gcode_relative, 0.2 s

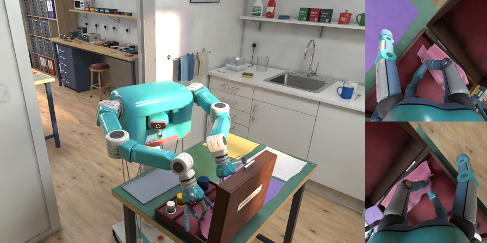R 708 -199 82, 43 11 -89, -87 -21 -45, 1, tips 0 -8 122, 76 0 122, 0 6 120, -76 0 122. L 658 10 85, 44 10 -89, 87 20 45, 0, tips 0 8 121, 81 0 120, 0 -6 120, -76 0 122. Base. Camera 1352 -756 847, -74 53 -41, 58 82 2

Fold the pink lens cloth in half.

T1 G91 G1 X-8.6 Y-1.6 Z-9.7 A-0.5 B2.2 C-0.1 S0.6
T2 G91 G1 X-7.8 Y-2.3 Z-9.3 A-0.5 B2.1 C-0.1 S0.0
